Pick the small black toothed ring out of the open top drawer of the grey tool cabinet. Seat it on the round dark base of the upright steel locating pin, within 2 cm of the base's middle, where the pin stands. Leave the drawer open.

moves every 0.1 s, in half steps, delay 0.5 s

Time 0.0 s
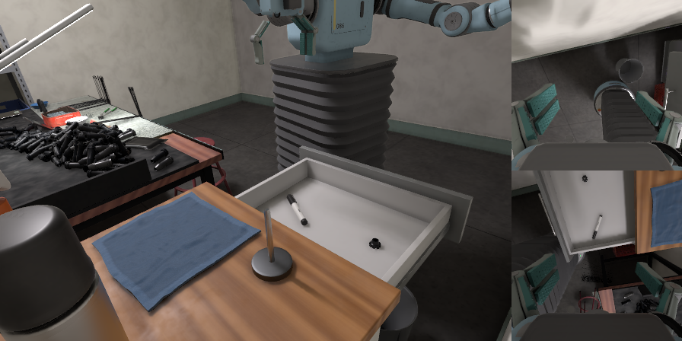C528 R510526435500600500415500447120e463465472 L674559455500600500415500447120e644520504

hold
R502500499499502498500
R509504496500506494500
R524510489499512486500
R541518480499522475500
R557522471501532463500
R574524465505544451500
R587520458509554441500
R598514449516562431500
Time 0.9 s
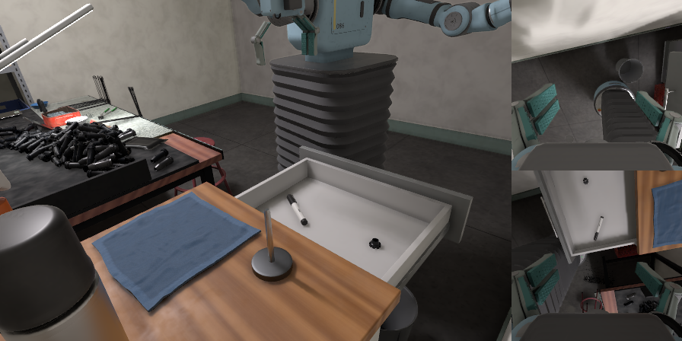C528 R513527434505600500413504451120e462467471 L674559455500600500415500447120e644520504

R603506439525570421500
R605496429537580413500 L501500502
R601486418550586403500
R584482407563588398500
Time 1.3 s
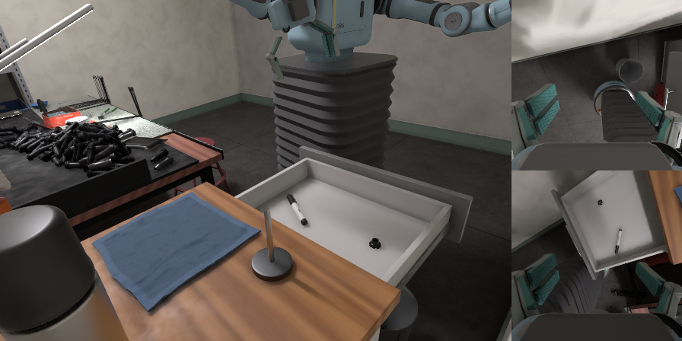C528 R527532427535593497408534479120e459478466 L674559455500600500415500447120e644520504

R561482399576586391500
R536490394585584383500
R505508393593582376500
R476532395600580366500
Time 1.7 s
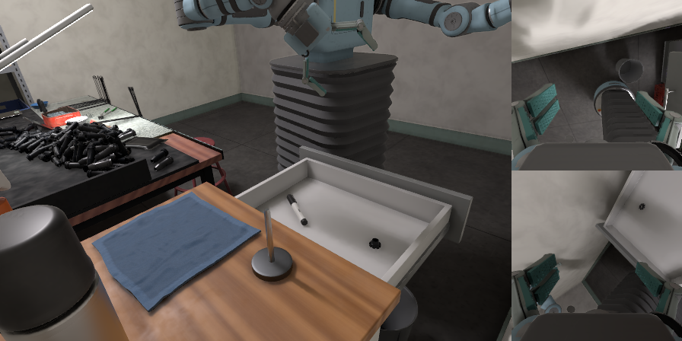C528 R547532413578561486447576537120e458502463 L674559455500600500415500447120e644520504

R453564411597572363500
R435600431595570358500
R426638458592570357500
R427666490583572354500
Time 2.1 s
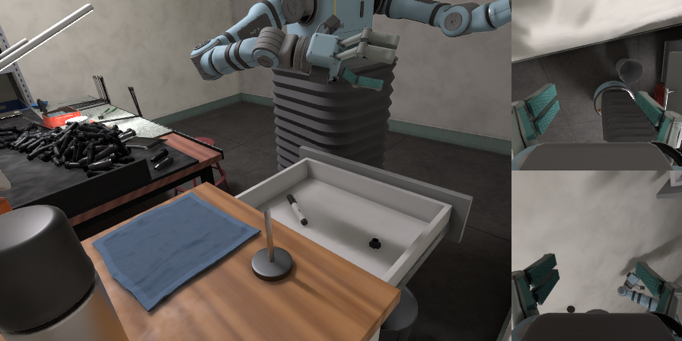C528 R555530392588508454540540583120e467534465 L674559455500600500415500447120e644520504

R431680516573578351500
R435678521569588340500
R452658508562592340500
R481628496559586359500
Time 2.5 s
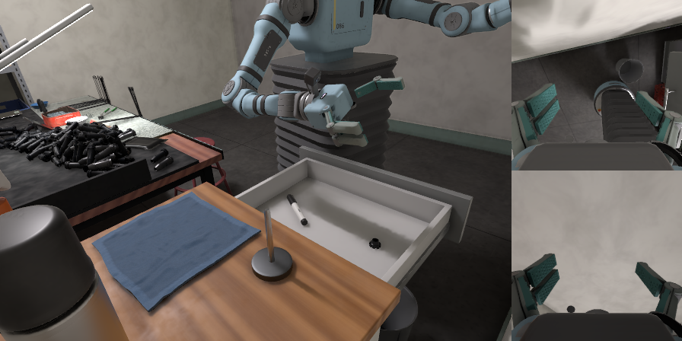C528 R543548377547485413559432544120e484559478 L674559455500600500415500447120e644520504

R516600498556572384500
R544582509555562399500
R564564520555552414500
R574542529550540431500
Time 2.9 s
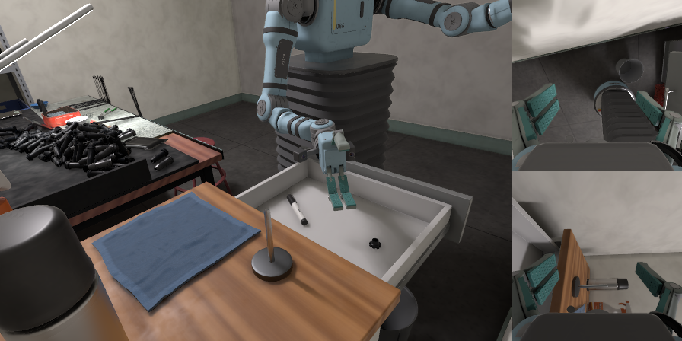C528 R530582379486514402465407491120e508570487 L674559456500600500415500447120e644520504

R575526533546532441500
R570514535539524452500
R559504531534518465500
R546500525527512475500
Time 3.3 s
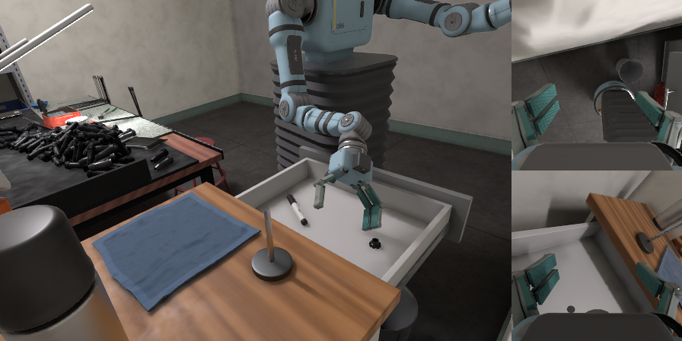C528 R537600380475564427408460496120e522566475 L674559455500600500415500447120e644520504

R530498516518508485500
R514498508510504492500
hold
hold
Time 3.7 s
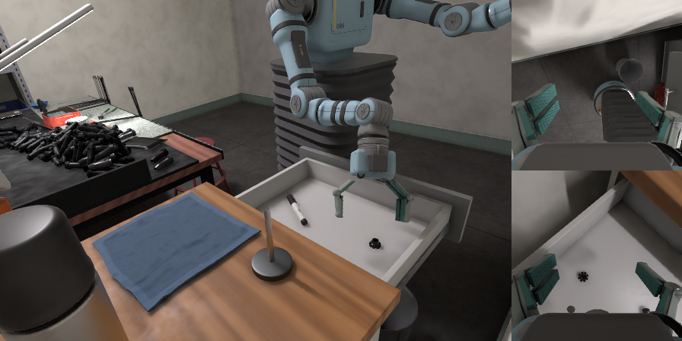C528 R552604387490587452401493508120e529560468 L674559455500600500415500447120e644520504

hold
hold
R498504501500500500460
R497512503500500500460
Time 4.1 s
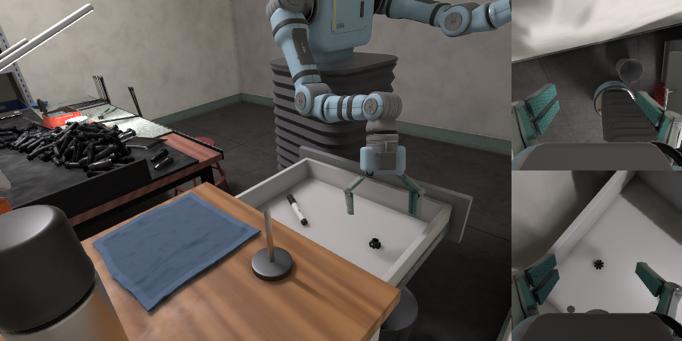C528 R556604390495591460401500512120e530558465 L674559455500600500415500447120e644520504

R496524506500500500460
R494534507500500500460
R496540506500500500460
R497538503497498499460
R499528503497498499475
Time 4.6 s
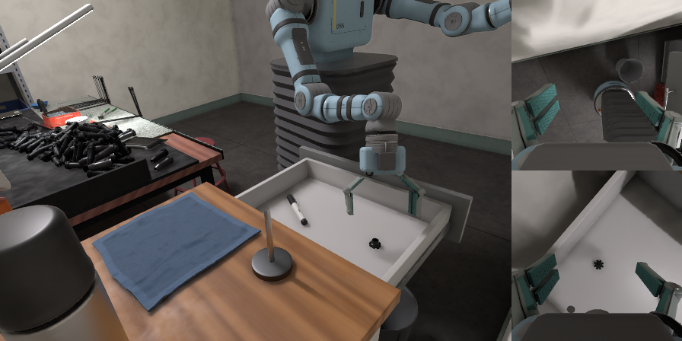C528 R556604390495591460401500512116e530559465 L674559455500600500415500447120e644520504

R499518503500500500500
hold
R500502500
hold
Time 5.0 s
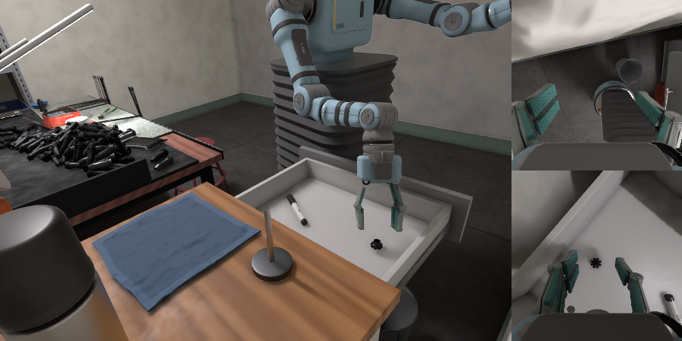C528 R555612391495592460401500512044e530560467 L674559455500600500415500447120e644520504

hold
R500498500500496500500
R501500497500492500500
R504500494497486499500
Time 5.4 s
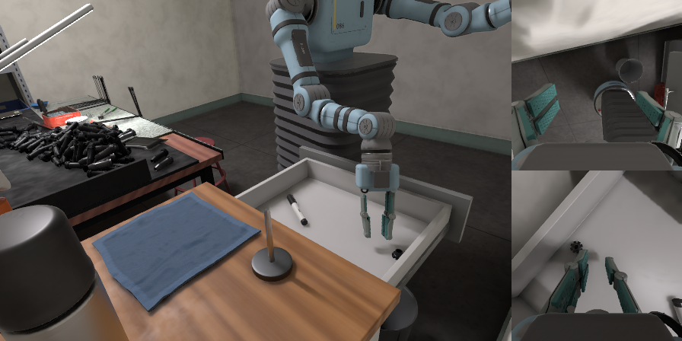C528 R555615391495591460401500511029e530560467 L674559455500600500415500447120e644520504

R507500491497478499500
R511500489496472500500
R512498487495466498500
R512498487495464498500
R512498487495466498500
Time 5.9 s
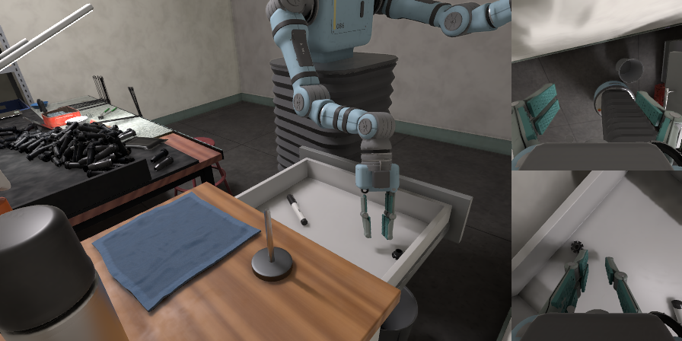C528 R555615390497591460400500508029e529560467 L674559455500600500415500447120e644520504

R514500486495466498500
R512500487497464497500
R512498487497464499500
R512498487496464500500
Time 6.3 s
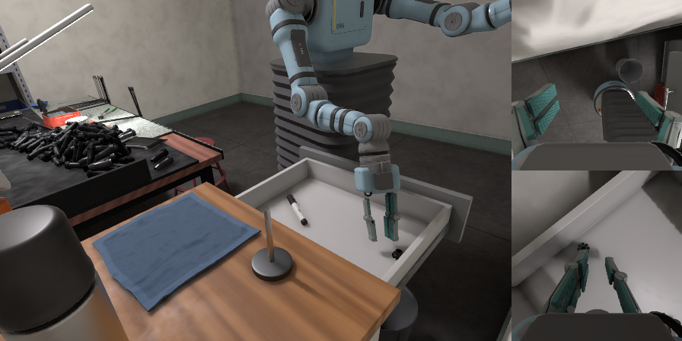C528 R557615388507590457401501486029e526560466 L674559455500600500415500447120e644520504

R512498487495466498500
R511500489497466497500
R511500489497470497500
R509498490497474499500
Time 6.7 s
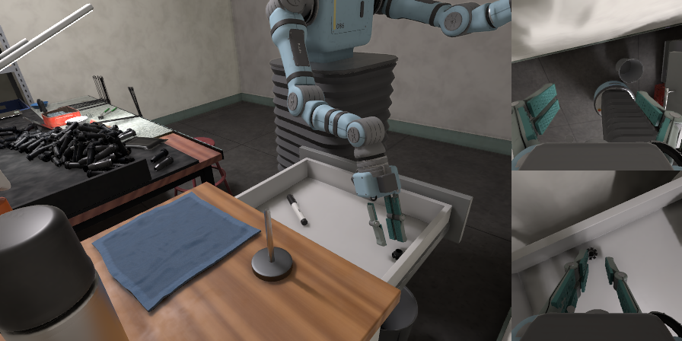C528 R560615385518589458408501462029e524558463 L674559455500600500415500447120e644520504

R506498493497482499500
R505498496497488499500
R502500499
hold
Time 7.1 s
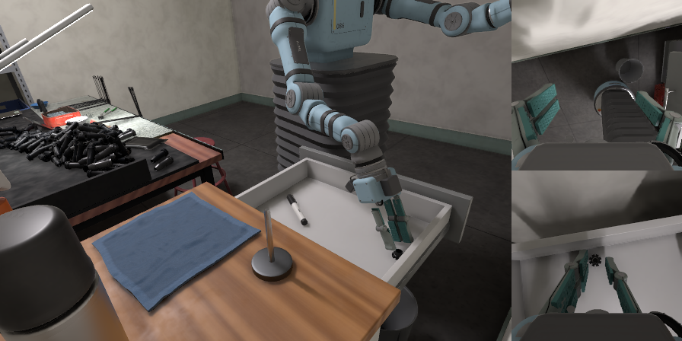C528 R563615382530587461420501440029e524555460 L674559455500600500415500447120e644520504

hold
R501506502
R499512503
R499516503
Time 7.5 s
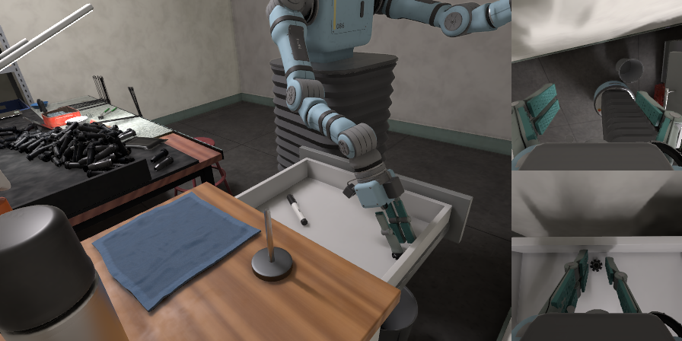C528 R564615381535586464427500431029e524553458 L674559455500600500415500447120e644520504

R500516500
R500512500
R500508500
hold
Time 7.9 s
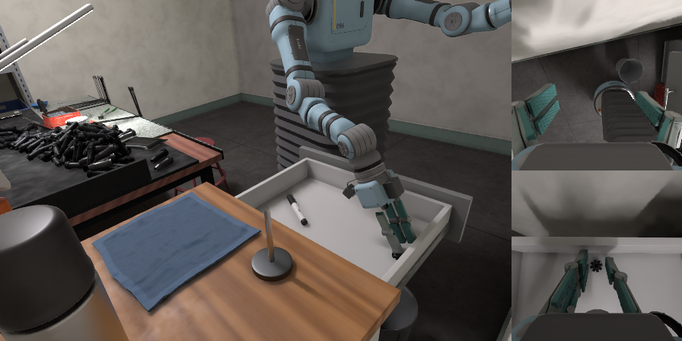C528 R564616381535586464427500431029e524553458 L674559455500600500415500447120e644520504

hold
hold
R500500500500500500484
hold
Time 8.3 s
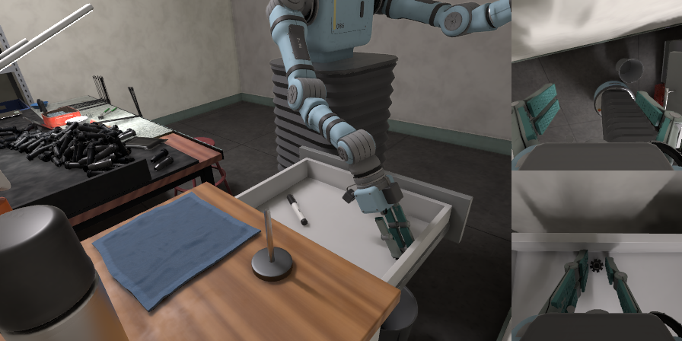C528 R564619381535586464427500431029e525553457 L674559455500600500415500447120e644520504

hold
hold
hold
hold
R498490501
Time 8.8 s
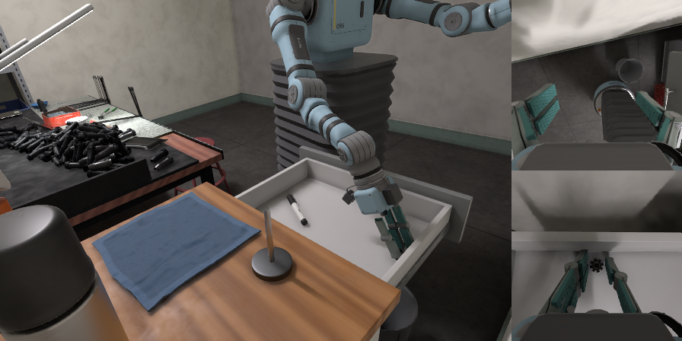C528 R564619381535586464427500431022e525553457 L674559455500600500415500447120e644520504

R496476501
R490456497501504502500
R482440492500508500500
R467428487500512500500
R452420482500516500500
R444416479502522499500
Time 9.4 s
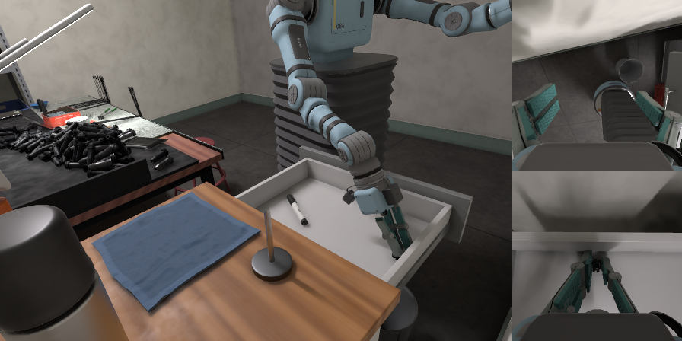C528 R564618381535586464427500431015e524554458 L674559455500600500415500447120e644520504

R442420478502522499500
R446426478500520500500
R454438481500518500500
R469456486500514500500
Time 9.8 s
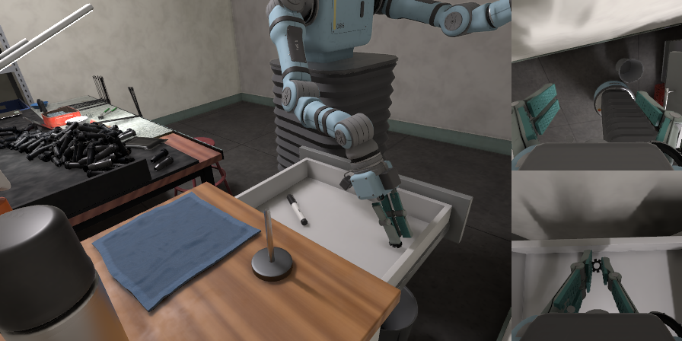C528 R559605380532587461423499436015e518554458 L674559455500600500415500447120e644520504

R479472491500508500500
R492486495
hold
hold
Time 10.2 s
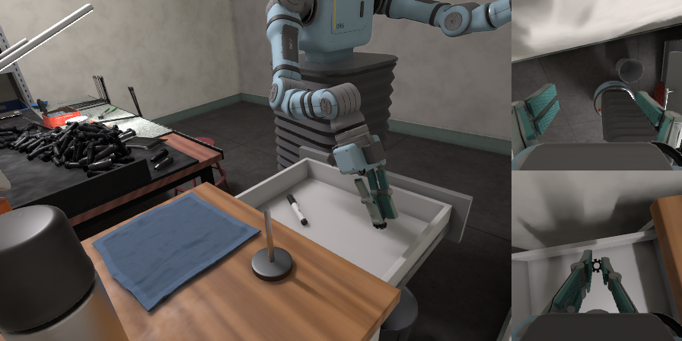C528 R548590375526586457415500448015e510551455 L674559455500600500415500447120e644520504

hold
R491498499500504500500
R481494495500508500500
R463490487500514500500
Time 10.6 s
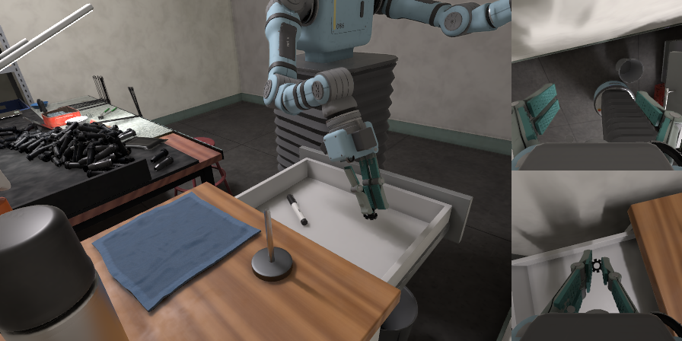C528 R544584374524586456412500452015e509549454 L674559455500600500415500447120e644520504

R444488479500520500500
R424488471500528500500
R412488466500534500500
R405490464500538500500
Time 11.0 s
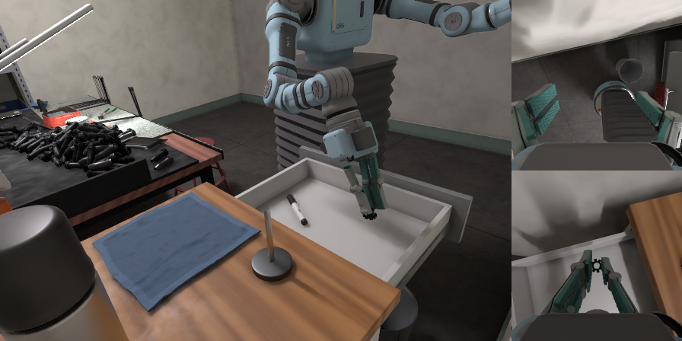C528 R542584373523587455411500455015e508549453 L674559455500600500415500447120e644520504

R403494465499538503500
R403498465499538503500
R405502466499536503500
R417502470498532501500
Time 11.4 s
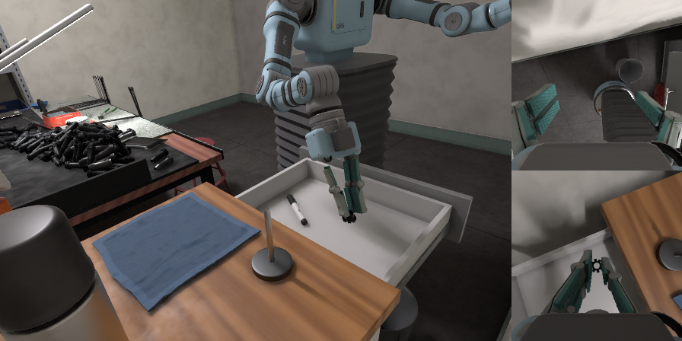C528 R528582368515587452404501472015e502545451 L674559455500600500415500447120e644520504

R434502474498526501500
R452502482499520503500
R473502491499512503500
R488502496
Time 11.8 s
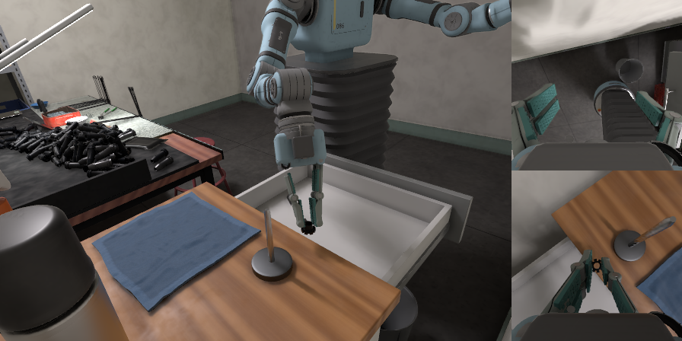C528 R508581360502587451400500498015e498539448 L674559455500600500415500447120e644520504

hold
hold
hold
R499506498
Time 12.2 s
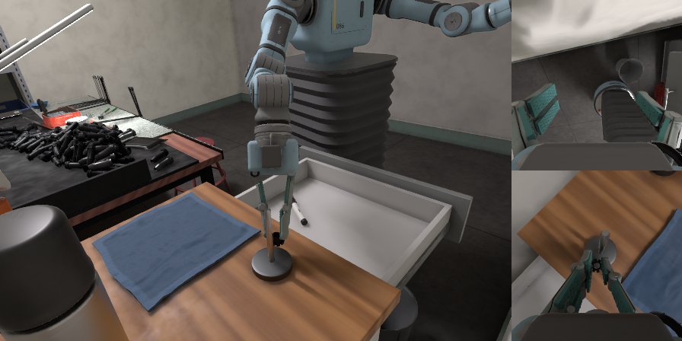C528 R498582357494587451401500512015e499534445 L674559455500600500415500447120e644520504

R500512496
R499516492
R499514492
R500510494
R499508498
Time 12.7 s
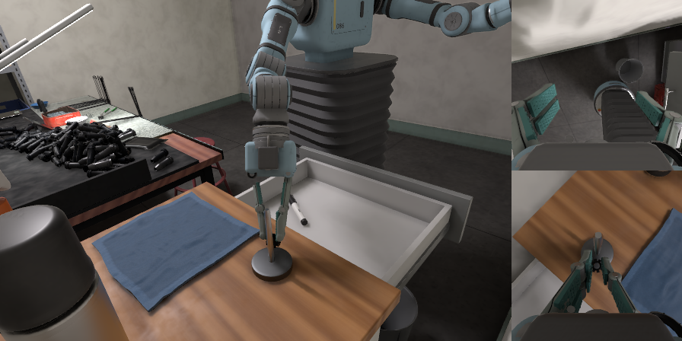C528 R497582356494587450401500512015e499534445 L674559455500600500415500447120e644520504

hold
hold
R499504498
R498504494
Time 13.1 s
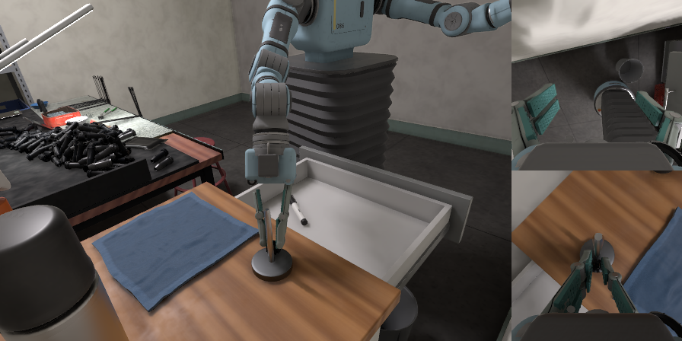C528 R497586355494587450401500512015e502532443 L674559455500600500415500447120e644520504

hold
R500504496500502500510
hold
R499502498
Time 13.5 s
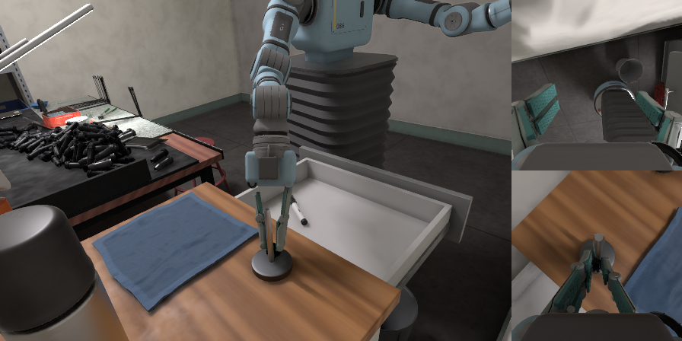C528 R497586354494586450401500512015e502532443 L674559455500600500415500447120e644520504

hold
hold
hold
hold
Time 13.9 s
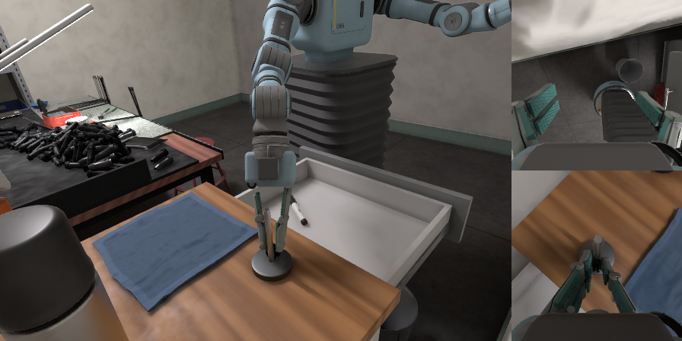C528 R497586354493587450401500513025e503530442 L674559455500600500415500447120e644520504

hold
R500492506
R503480518500500500540
R505462535500500500540
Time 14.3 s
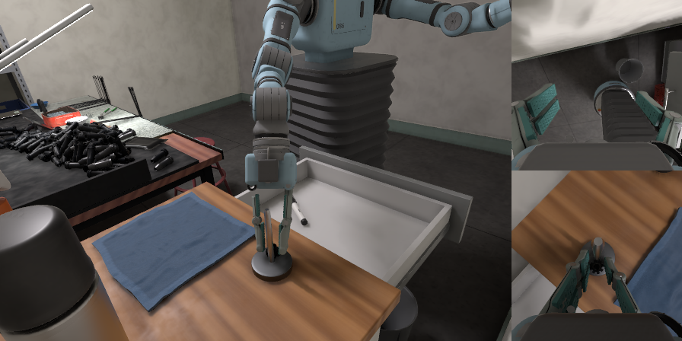C528 R497586354493586450401500513025e503531442 L674559455500600500415500447120e644520504

R505448552500500500540
R506440560502498499529
R508442559
R507456545
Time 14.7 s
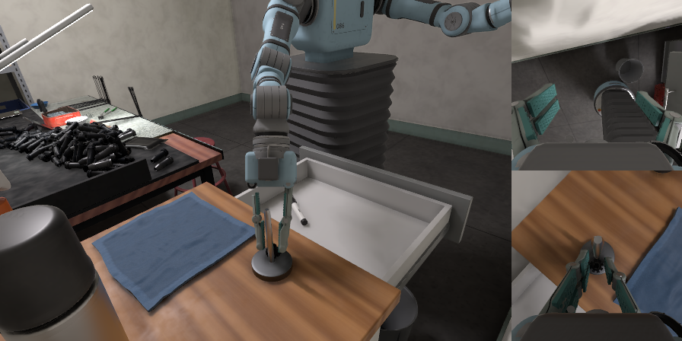C528 R497585355493586450401500513027e501533444 L674559455500600500415500447120e644520504

R505474528
R503488514
R501496504
hold
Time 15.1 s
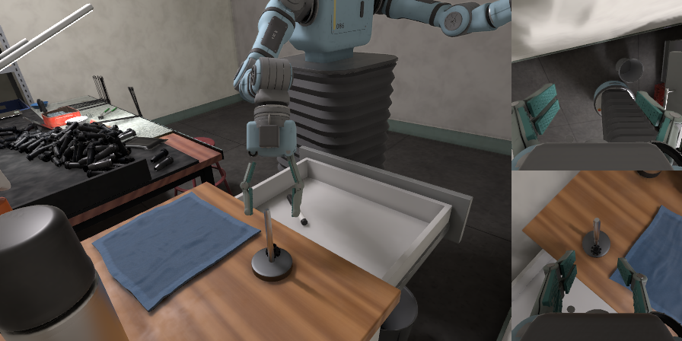C528 R498573366493586450401499513070e488538452 L674559455500600500415500447120e644520504

hold
hold
hold
hold
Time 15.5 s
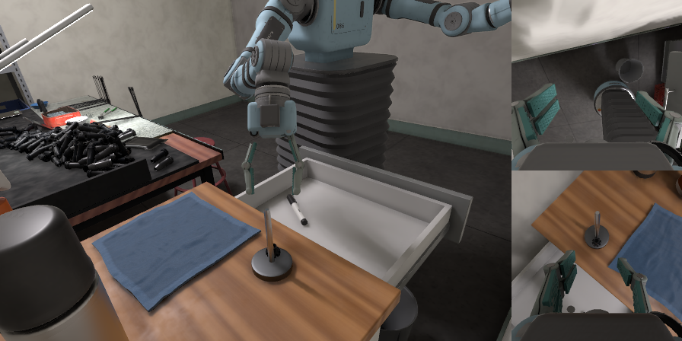C528 R499569370493587450401500513070e484538453 L674559455500600500415500447120e644520504

hold
hold
hold
hold
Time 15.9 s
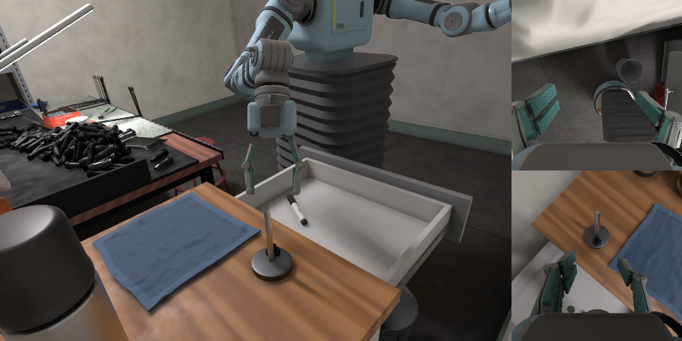C528 R499569370493587451401500513070e485538453 L674559455500600500415500447120e644520504

hold
hold
hold
hold
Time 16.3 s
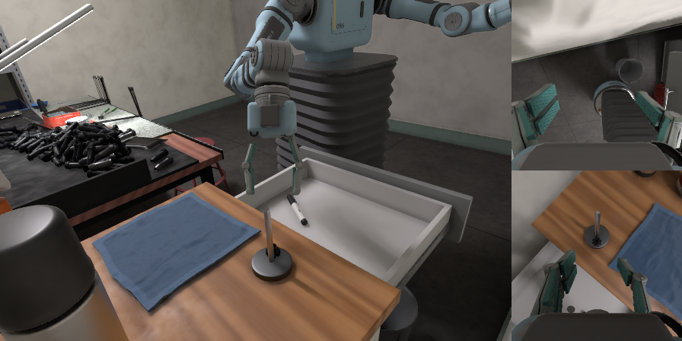C528 R499569370493587451401500513070e485538453 L674559455500600500415500447120e644520504

done
